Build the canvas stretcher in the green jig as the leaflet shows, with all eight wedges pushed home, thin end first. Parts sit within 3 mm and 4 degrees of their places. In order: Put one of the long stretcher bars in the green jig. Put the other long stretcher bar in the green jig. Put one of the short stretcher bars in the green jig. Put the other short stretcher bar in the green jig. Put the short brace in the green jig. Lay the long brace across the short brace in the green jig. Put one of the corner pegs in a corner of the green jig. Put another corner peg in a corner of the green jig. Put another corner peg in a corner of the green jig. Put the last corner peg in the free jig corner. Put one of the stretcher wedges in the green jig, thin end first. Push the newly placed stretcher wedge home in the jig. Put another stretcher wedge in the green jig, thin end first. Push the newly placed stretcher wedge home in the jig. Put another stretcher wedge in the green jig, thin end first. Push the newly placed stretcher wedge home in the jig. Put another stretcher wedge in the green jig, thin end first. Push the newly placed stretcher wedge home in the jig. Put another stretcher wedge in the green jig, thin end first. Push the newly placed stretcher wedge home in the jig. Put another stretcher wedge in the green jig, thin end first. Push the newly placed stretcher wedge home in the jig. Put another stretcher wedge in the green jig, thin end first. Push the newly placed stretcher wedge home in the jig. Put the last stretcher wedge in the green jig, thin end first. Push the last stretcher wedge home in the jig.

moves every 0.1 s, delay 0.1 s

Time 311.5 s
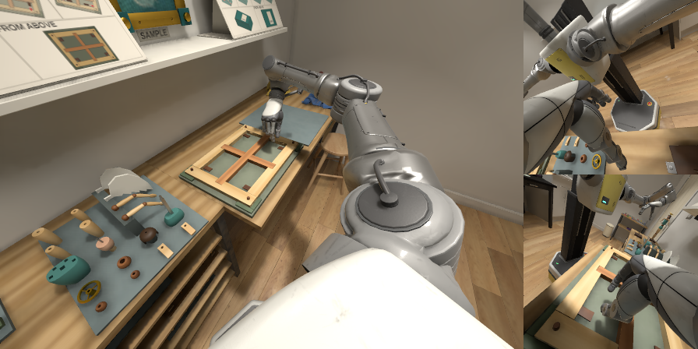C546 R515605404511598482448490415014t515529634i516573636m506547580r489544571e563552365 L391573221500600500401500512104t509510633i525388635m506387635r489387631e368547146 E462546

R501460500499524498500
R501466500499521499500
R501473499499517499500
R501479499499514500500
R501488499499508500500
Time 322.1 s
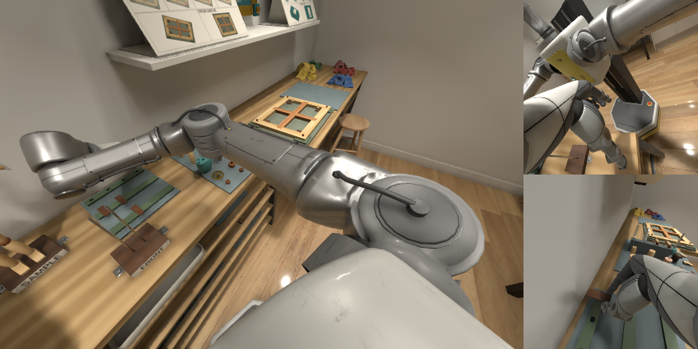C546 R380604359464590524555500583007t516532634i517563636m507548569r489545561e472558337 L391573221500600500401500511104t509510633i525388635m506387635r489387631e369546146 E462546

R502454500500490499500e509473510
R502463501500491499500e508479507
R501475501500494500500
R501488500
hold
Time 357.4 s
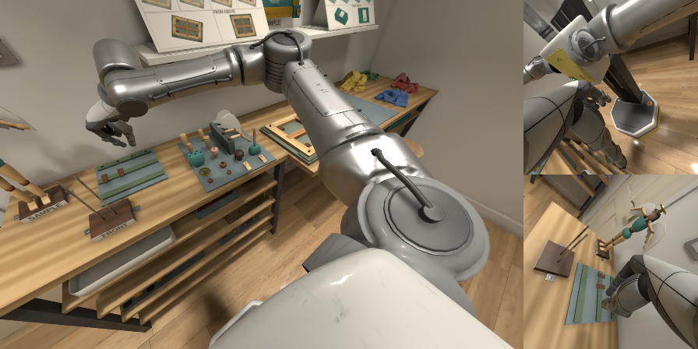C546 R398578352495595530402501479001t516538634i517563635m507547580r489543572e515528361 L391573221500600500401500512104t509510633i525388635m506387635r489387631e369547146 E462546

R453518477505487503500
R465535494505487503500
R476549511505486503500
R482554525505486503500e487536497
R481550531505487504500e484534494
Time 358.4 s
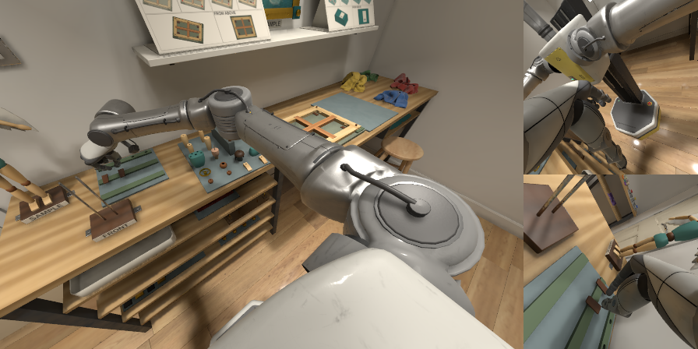C546 R365611364473589537420501440001t516538634i517563635m507547580r489543572e484553349 L391574221500600500401500512104t509510633i525388635m506387635r489387631e369547146 E462546

R499514507501499501500
R502508502
hold
hold
hold
hold
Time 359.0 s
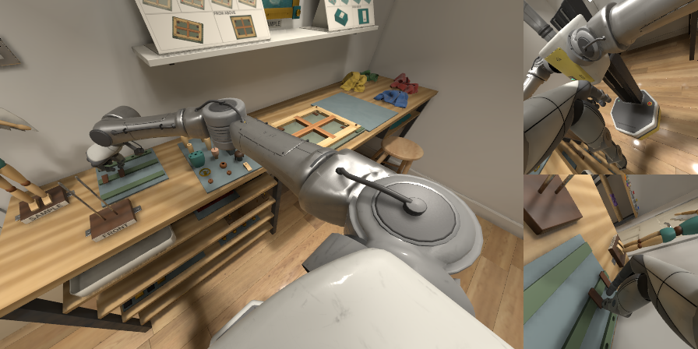C546 R363616367471588537421500438001t516538634i517563635m507547580r489543572e480558345 L391574221500600500401500512104t509510633i525388635m506387635r489387631e369547146 E462546

hold
R503498500
R504498500
hold
R502499499
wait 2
R502503500
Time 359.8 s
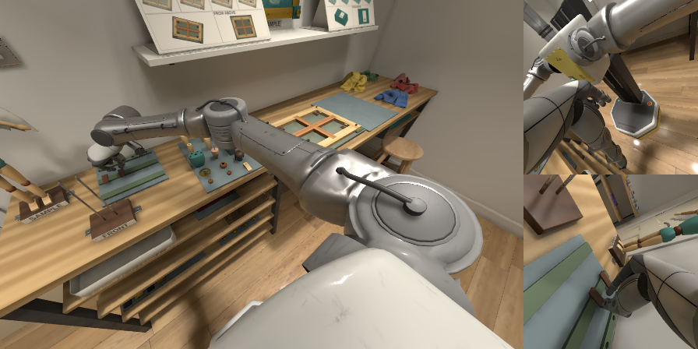C546 R363616367471588537421500438001t516538634i517563635m507547580r489543572e481558346 L391574221500600500401500512104t509510633i525388635m506387635r489387631e369547146 E462546

R502507501
R502508501
R502505500
R502504499
R502504499
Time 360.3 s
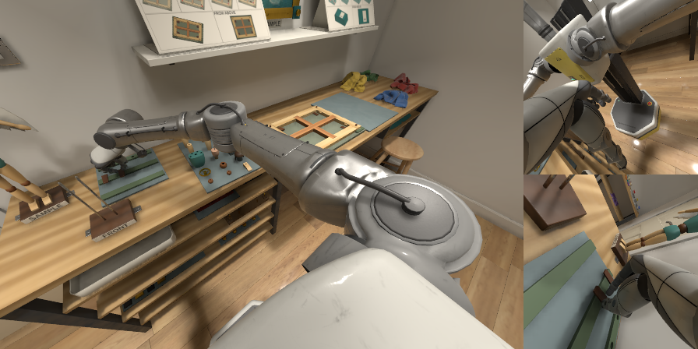C546 R364619367471588537421500438001t516538634i517563635m507547580r489543572e481560345 L391574221500600500401500512104t509510633i525388635m506387635r489387631e369547146 E462546

R501502500
R500500502
R500500502
R500500502
hold
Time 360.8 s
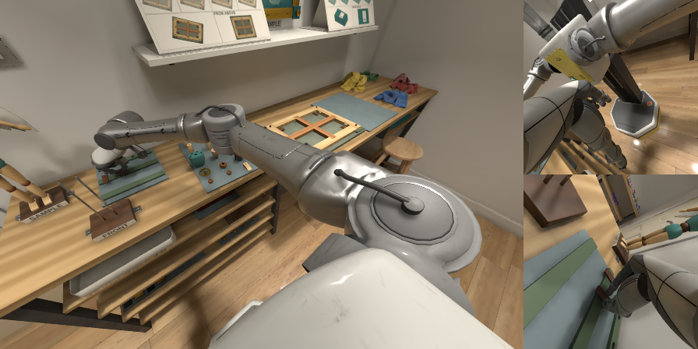C546 R363620368471588537421500438001t516538635i517563635m507547580r489543572e480561344 L391574221500600500401500512104t509510633i525388635m506387635r489387631e369547146 E462546

R501499500i500500501
R501495500
R502491500
R502491500
R502495499
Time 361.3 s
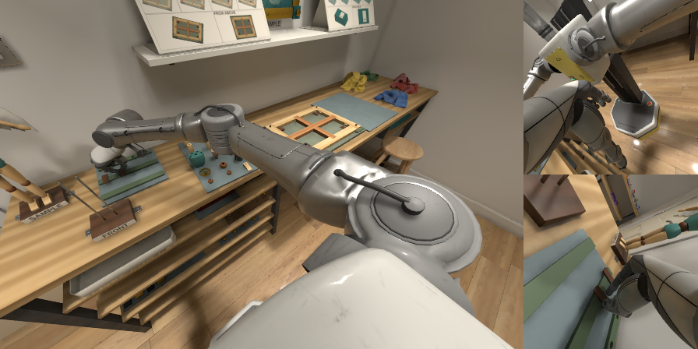C546 R363619368471588537421500438001t516538635i517563636m507547580r489543572e479560344 L391574221500600500401500512104t509510633i525388635m506387635r489387631e369547146 E462546

Ri500500499
hold
hold
R501499501t499496500i499504500
R499499502t499493500i499508500
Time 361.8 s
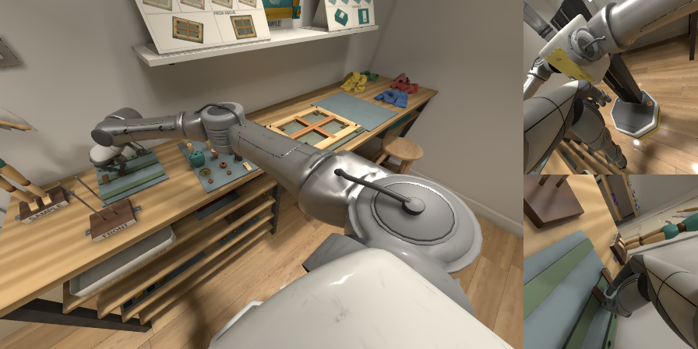C546 R363618368471588537421500438001t516538635i517563635m507547580r489543572e479560344 L391574221500600500401500512104t509510633i525388635m506387635r489387631e369547146 E462546

R499500503500501500500t499492499i499508500
R499500503
R499500504t500497500i500503500
R499501503
R500504501
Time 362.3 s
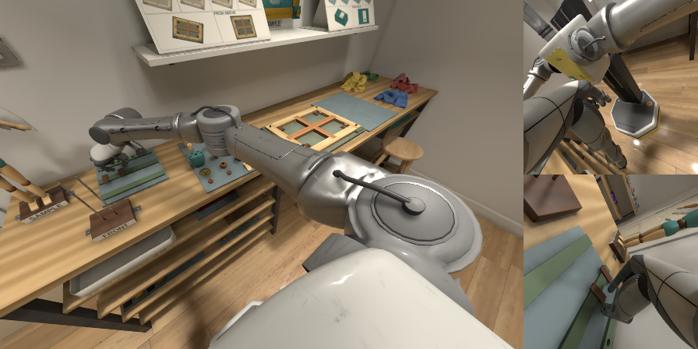C546 R361619370472588537421500439014t515529634i516571635m507547580r489543572e476561342 L391574221500600500401500512104t509510633i525388635m506387635r489387631e369547146 E462546

R501507500
R502507500
R502505499
R502502499
hold
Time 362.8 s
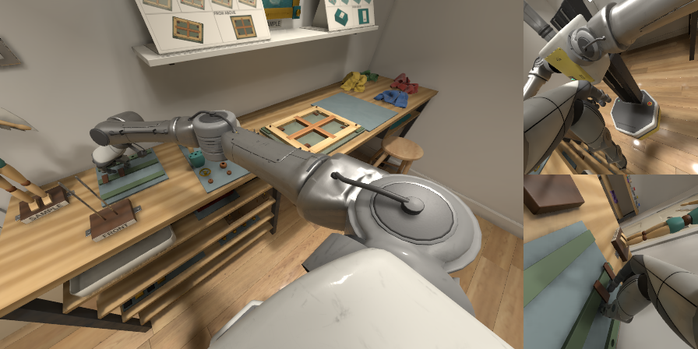C546 R361622371472588537421500439015t515529634i517572635m507547580r489543572e475563340 L391574221500600500401500512104t509510633i525388635m506387635r489387631e369547146 E462546

hold
Rt501503500
Rt501506500i500496500
hold
Rt501505500i500496500
Rt501504500i500496500
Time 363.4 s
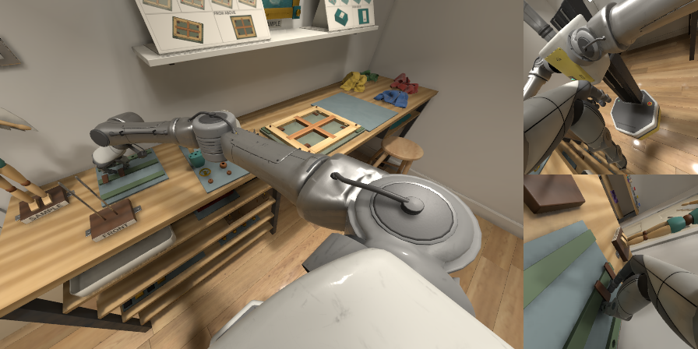C546 R361622371472588537421500439009t516533634i517569635m507547580r489543572e474563339 L391574221500600500401500512104t509510633i525388635m506387635r489387631e369547146 E462546

Rt500501500i500496500
Rt500505498i500495498m500500499r500500499
Rt501511496i502489496m500500497r500500497
Rt502517494i503485495m500500496r500500497
R503497499t501516495r500500497
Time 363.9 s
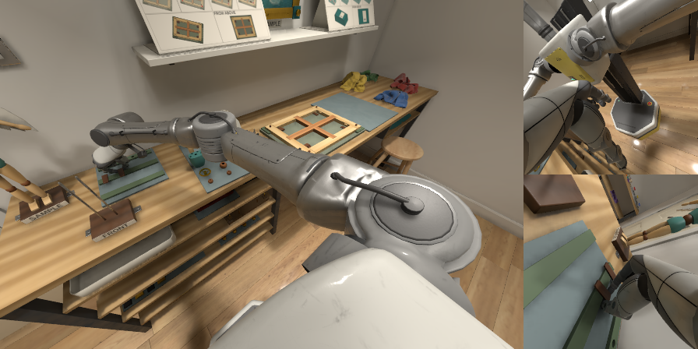C546 R361622371472588537421500439005t516536634i517567635m507547579r489543570e474563339 L391574221500600500401500512104t509510633i525388635m506387635r489387631e369547146 E462546

R503494499t501515495m500500497r500500497
R502490499t501515495m500500497r500500497
R502487498t501515495m500500497r500500497
R503482498t501515495m500500497r500501497e501488503
R506476498500499501500t501515496m500500497r500501497
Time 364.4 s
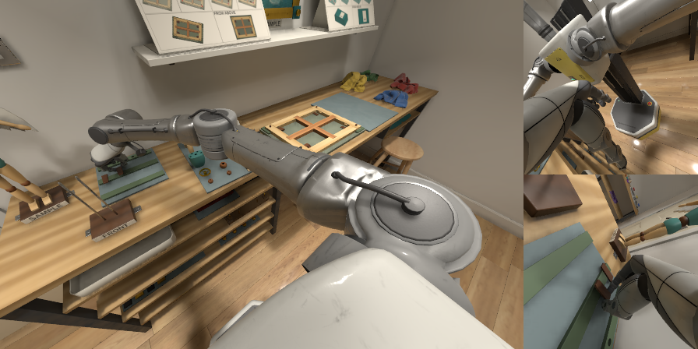C546 R361619371472588537421500439004t516537634i518567635m507547574r489543565e475561340 L391574221500600500401500512104t509510633i525388635m506387635r489387631e369547146 E462546

R520475493500496501500t501515496m500500497r500501497
R536478486501493501500t501515495m500500497r500501498
R552487480501490500500t501515495m500501497
R560493476500488500500t501515495r500502499e560491534 Le499501501
R564497474500487501500t501515495e560492529
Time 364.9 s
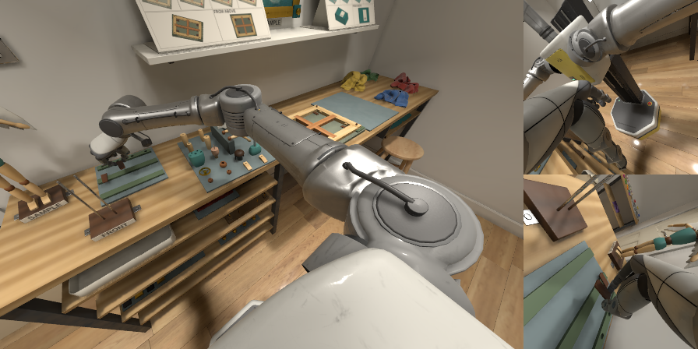C546 R373608366467587536427501432004t516537634i518567635m507548569r489545561e493552354 L391573221500600500401500511104t509510633i525388635m506387635r489387631e369547146 E462546

R564496474499486501500t501515495
R563496474499486500500t501515495
R562493474500486500500t501515495
R559486472500486500500t502515495e550489508
R556478472500486500500t502515495
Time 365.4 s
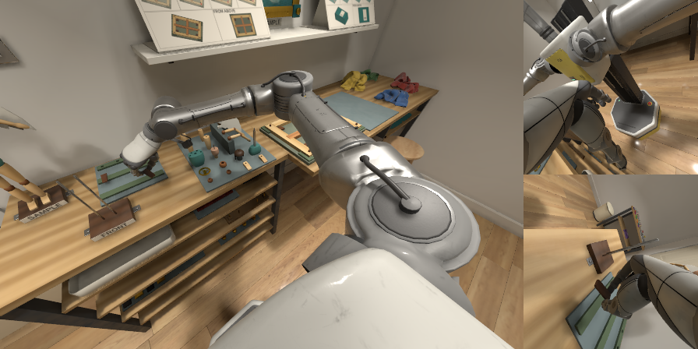C546 R405606352458586529445501417005t516537634i518567635m507548568r489547560e524548366 L391573221500600500401500511104t509510633i525388635m506387635r489387631e369547146 E462546

R551471471500486500500t502514495
R548470472499487500500
R542470475499488500500
R536474479499490500500e526486497
R529479482500491500500
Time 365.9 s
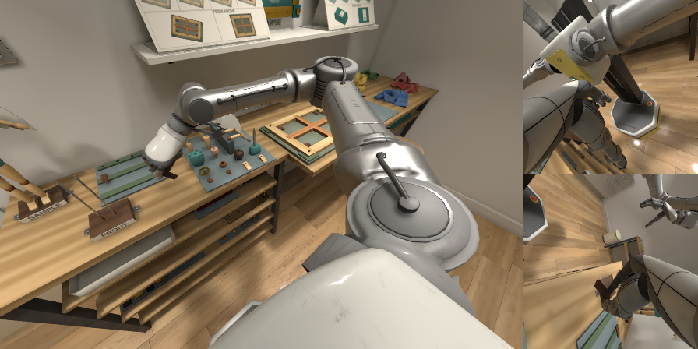C546 R430592338451585519465501406005t516537634i518567635m507548568r489547560e547541367 L391573221500600500401500512104t509510633i525388635m506387635r489387631e368547146 E462546

R523483486500493500500
R513490492
hold
hold
R501500500499499500500
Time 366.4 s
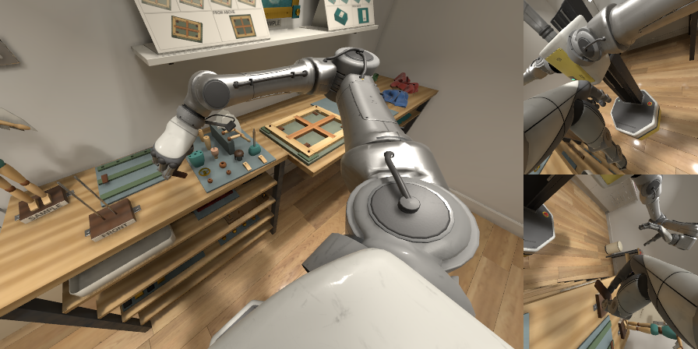C546 R439586332449585515473501404005t516537634i518567635m507548568r489547560e554537366 L391573221500600500401500512104t509510633i525388635m506387635r489387631e368547146 E462546

hold
R501499499
hold
B499497501
B498492502
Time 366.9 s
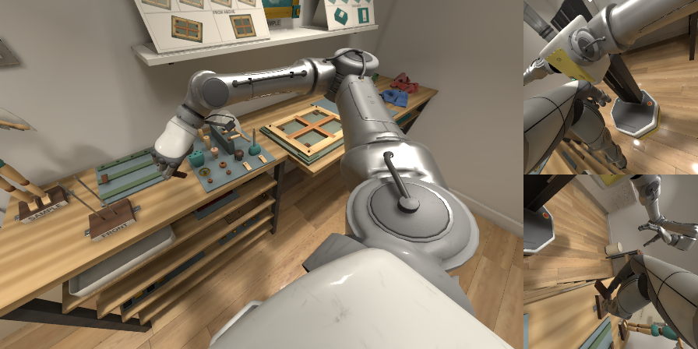C546 R439586332449585513474500403005t516537634i518567635m507548568r489547560e554537366 L391573221500600500401500512104t509510633i525388635m506387635r489387631e368547146 E462546

B496485504
B494479506
B492473507
B491468508
B489462510
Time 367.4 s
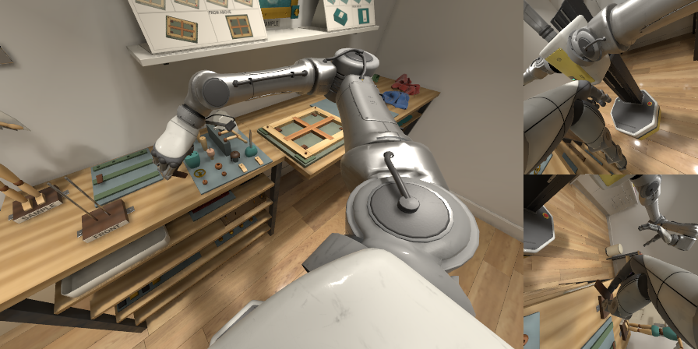C546 R439586332449585514474500403005t516537634i518567635m507548568r489547560e555537366 L391573221500600500401500512104t509510633i525388635m506387635r489387631e369547146 E462546

B488457512
B487452513
B486448514
B484444515
B483440516
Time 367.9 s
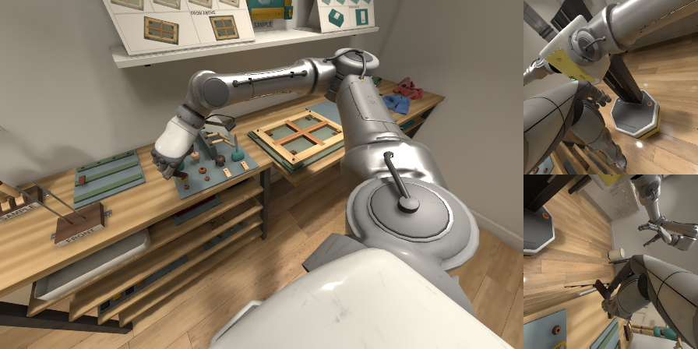C546 R439586332449585514474500403005t516537634i518567635m507548568r489547560e554537366 L391573221500600500401500512104t509510633i525388635m506387635r489387631e369547146 E462546

B483436517
B482433518
B481431519
B481429520
B481427520
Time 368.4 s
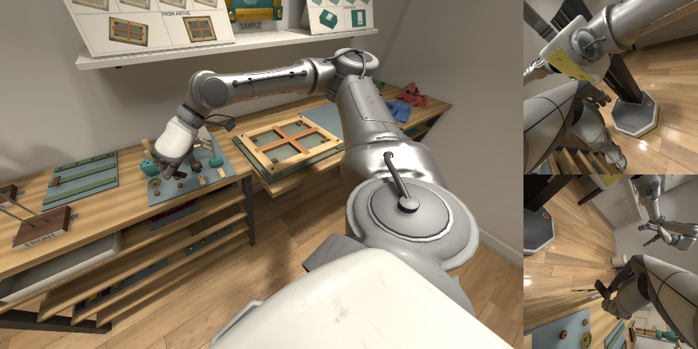C546 R439586332449585513474500403005t516537634i518567635m507548568r489547560e554537366 L391573221500600500401500512104t509510633i525388635m506387635r489387631e369547146 E462546

B480426520
B480427519
B480427520
B480427520
B480428520
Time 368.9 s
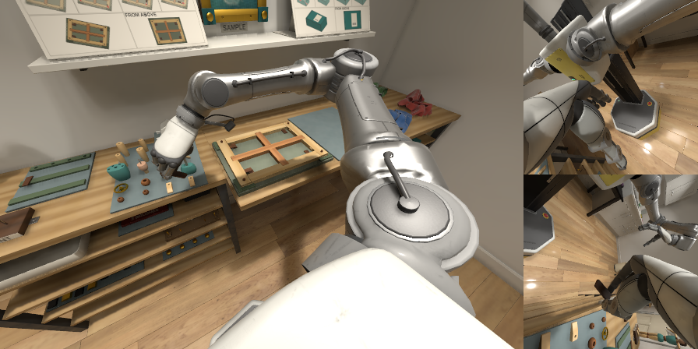C546 R439586332449585513474500403005t516537634i518567635m507548568r489547560e554537366 L391573221500600500401500511104t509510633i525388635m506387635r489387631e368547146 E462546

B481430519
B482432518
B482434517
Ri501484494 B483438516
B484442516
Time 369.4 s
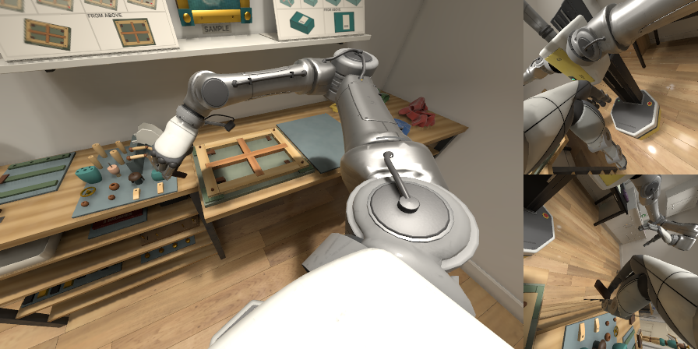C546 R439586332449585513474500403005t516537634i518567635m507548568r489547560e554537366 L391573221500600500401500512104t509510633i525388635m506387635r489387631e368547146 E462546

B485445515
B486450514
B487455512
B489460511
B490465509
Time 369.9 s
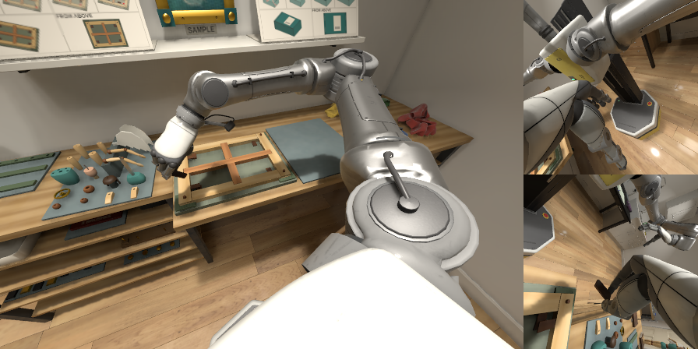C546 R439586332449585513474500403005t516536634i517566635m507548568r489547560e553537365 L391573221500600500401500511104t509510633i525388635m506387635r489387631e368547146 E462546

B492470508
B493476506
B495482505
B497489503
B499495502
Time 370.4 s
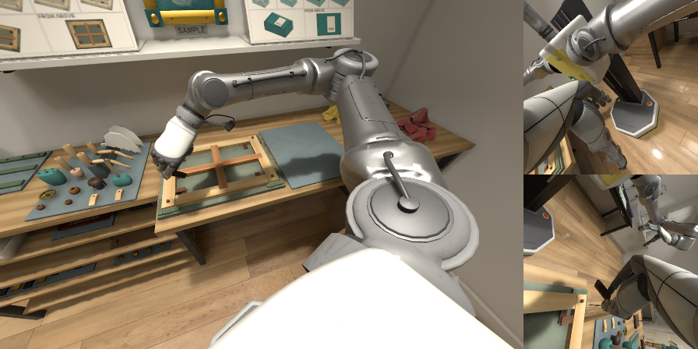C546 R439586332449585513474500403005t516536634i517566635m507548568r489547560e553537365 L391573221500600500401500511104t509510633i525388635m506387635r489387631e368547146 E462546

hold
hold
hold
hold
hold
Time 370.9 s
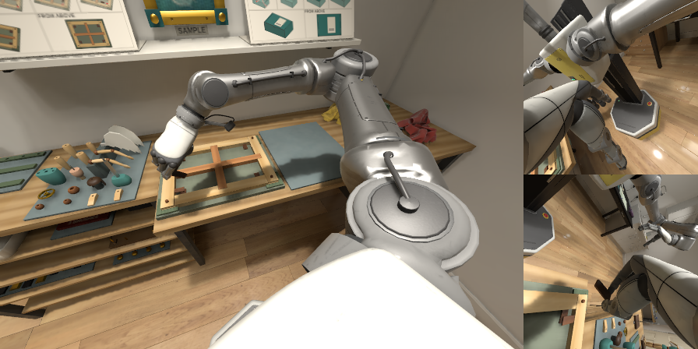C546 R439586332449585513474500403005t516536634i517566635m507548568r489547560e554537366 L391573221500600500401500512104t509510633i525388635m506387635r489387631e369547146 E462546

hold
hold
R510501503500498500500
R521503507500496500500
R534505512500494501500
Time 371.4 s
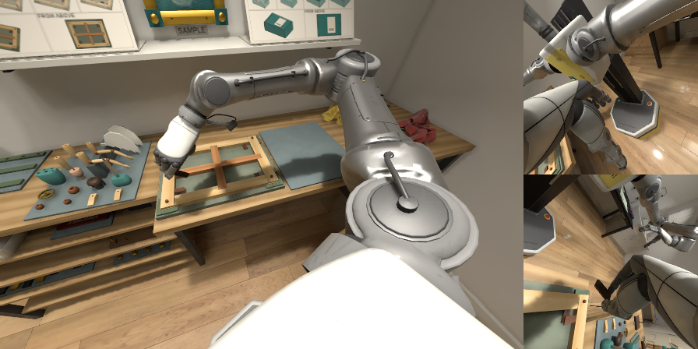C546 R442586333449585513476500403005t516536634i517566635m507548568r489547560e555538366 L391573221500600500401500512104t509510633i525388635m506387635r489387631e369547146 E462546

R544507516500493501500
R552509520500491501500e543503488
R557510522500490501500e546499484
R560510523501489500500e543496482
R561510524500489500500
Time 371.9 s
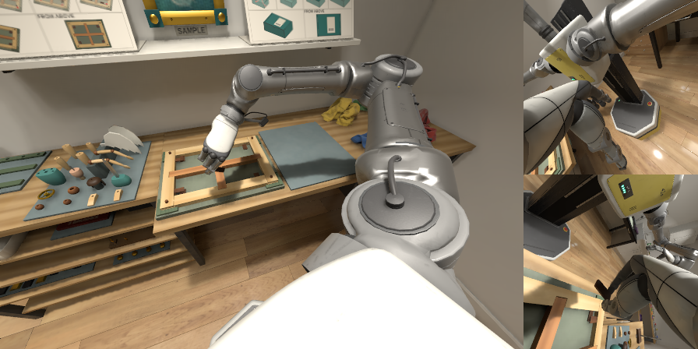C546 R466591342445584505491500400005t516536634i517566635m507548568r489547560e576539360 L391573221500600500401500511104t509510633i525388635m506387635r489387631e368547146 E462546

R559510525500489500500
R555512529500488500500
R536514541500487500500
R514516553500486500500e478517515
R495518560500486500500
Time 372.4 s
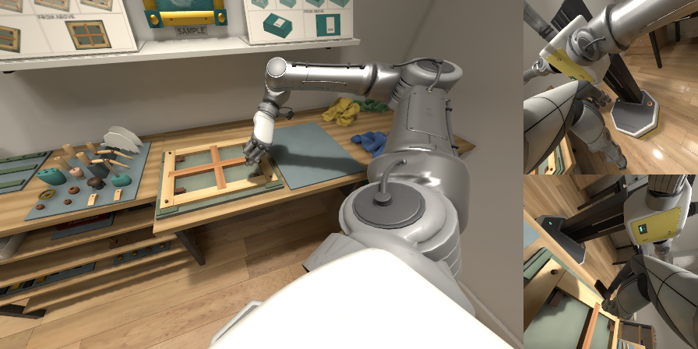C546 R490597359444582493512500401005t516536634i517566635m507548568r489547560e591539353 L391573221500600500401500511104t509510633i525388635m506387635r489387631e368547146 E462546

R485518561501487500500
R480517560501487500500
R480516559501488500500e432524522
R481515554501489500500e430517516
R483515547501491500500e429514510
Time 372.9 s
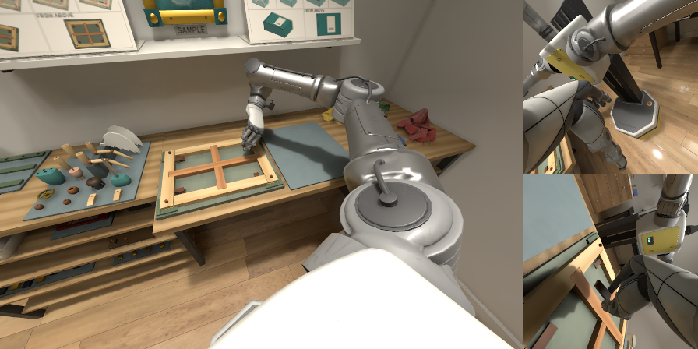C546 R483606389445581479535499406005t516536634i517566635m507548568r489547560e564553364 L391573221500600500401500512104t509510633i525388635m506387635r489387631e368547146 E462546

R487518535500493499500e434513504
R491521524500496498500e442507500
R495520512500499498500e459504499
R498515504500500498500e475503498
R501509500e487502499
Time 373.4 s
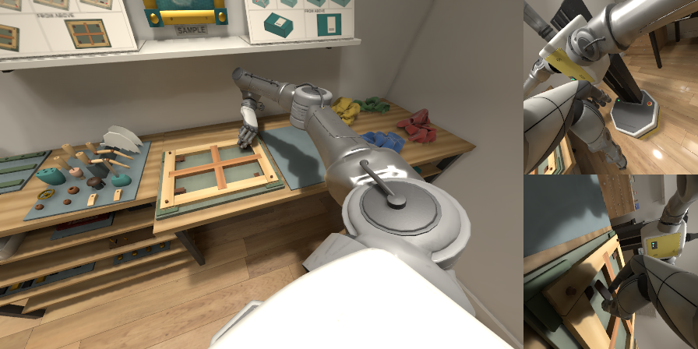C546 R478616403448581472543497410005t516536634i517566635m507548568r489547560e535558367 L391573220500600500401500512104t509510633i525388635m506387635r489387631e369547145 E462546

hold
hold
hold
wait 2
R500500498
hold
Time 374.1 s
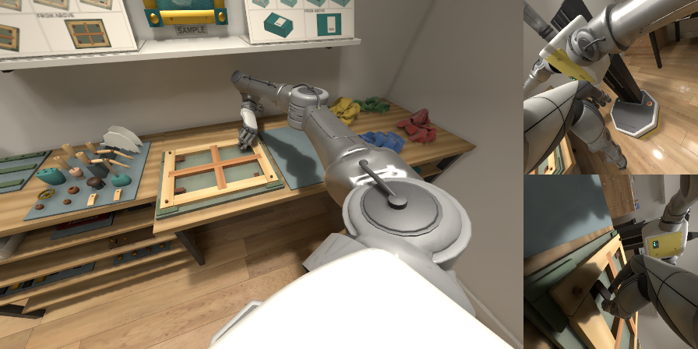C546 R478617403449581473543497410005t516536634i517566635m507548568r489547560e533558367 L391573220500600500401500512104t509510633i525388635m506387635r489387631e368547146 E462546

R500499498
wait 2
E502500
E518500
E547500
E579500
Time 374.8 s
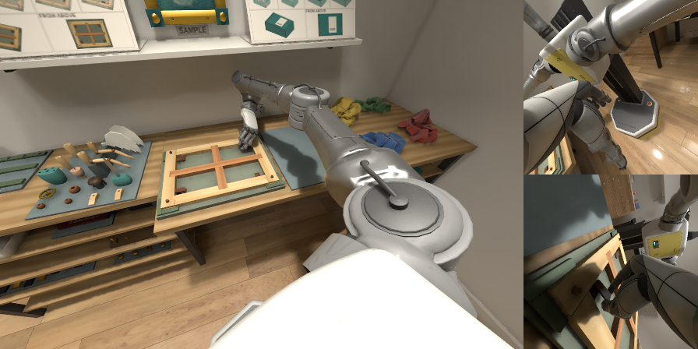C546 R480617403449581473542497409005t516536634i517566635m507548568r489547560e535558366 L391573222500600500401500513104t509510633i525388635m506387635r489387631e367547147 E463546

E598500
E595500
E571500
hold
hold
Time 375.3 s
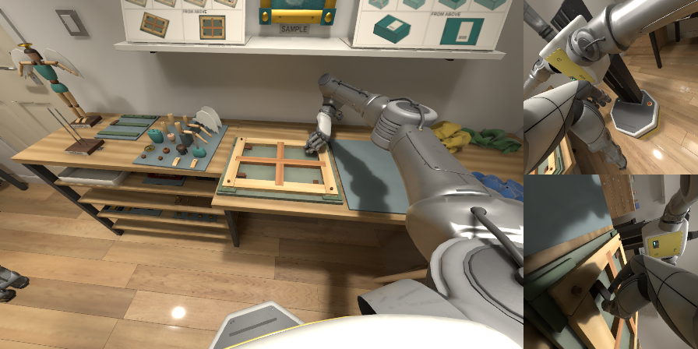C546 R555617396442581497500497400005t516536634i517566635m507548568r489547560e590558339 L399573268500600500415500553104t509510633i525388635m506387635r489387631e346547210 E487546

hold
hold
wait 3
R501500499
R501500498500501500500
R501500498
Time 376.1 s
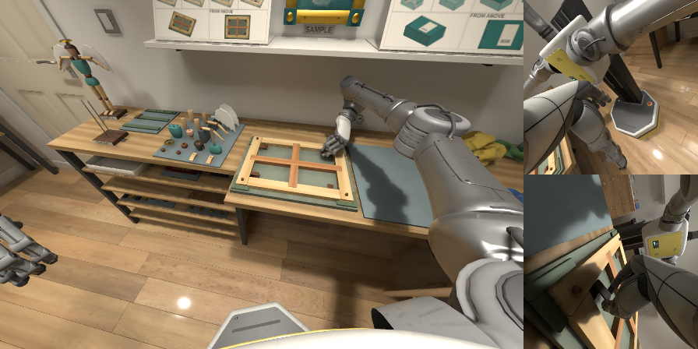C546 R565617392442581501494497400005t516536634i517566635m507548568r489547560e596558334 L401573275500600500419500558104t509510633i525388635m506387635r489387631e345547220 E491546

R502500498t502515496
R502500499499500500500t502515496
R502500498t502515495
R503500498t502515495
R505500498t502515495
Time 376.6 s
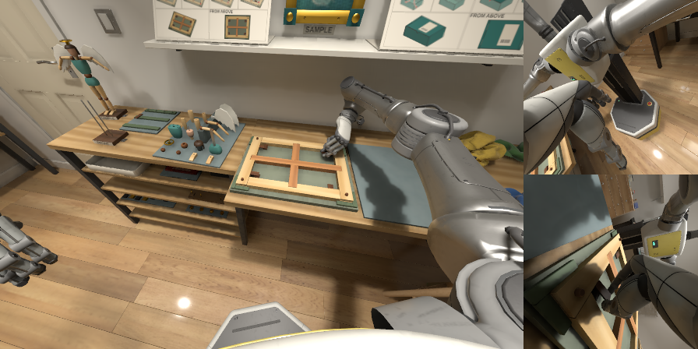C546 R566618392442582500493496400005t516536634i517566635m507548568r489547560e596559334 L401573275500600500419500558104t509510633i525388635m506387635r489387631e345547220 E491546

R505500498t502515495e495497502
R505500498t502515495e494495503
R504499499t501515495
Rt501515495
Rt501515495
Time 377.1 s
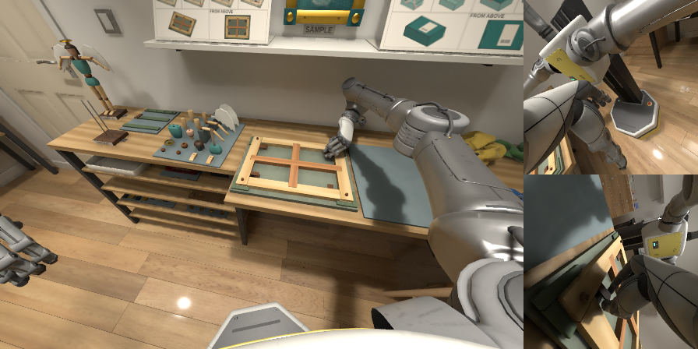C546 R568618392442582500493496400005t516536634i517566635m507548568r489547560e595557334 L401573275500600500419500558104t509510633i525388635m506387635r489387631e345547220 E491546

Rt501515495
Rt501511497i502489497
Rt500504499i500496499
R500499498t500499500i500500499
Ri500500499
Rt500499500i500501500
hold
Rt500498500i500502500
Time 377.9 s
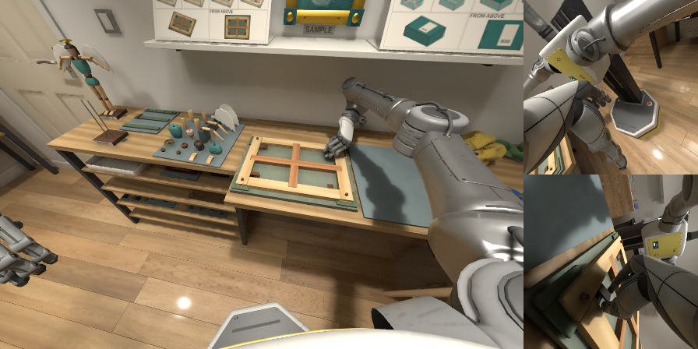C546 R568618392442582500493496400008t516534634i517569635m507548568r489547560e595557334 L401573275500600500419500558104t509510633i525388635m506387635r489387631e345547220 E491546

R496499499
R492499499t500498500m500500501r500499501
R490499499t500498500m500499506r500498505
R491499498500500499500t500498500i500500501r500499506
R492498496499500490500i500500501m499499508r500499506
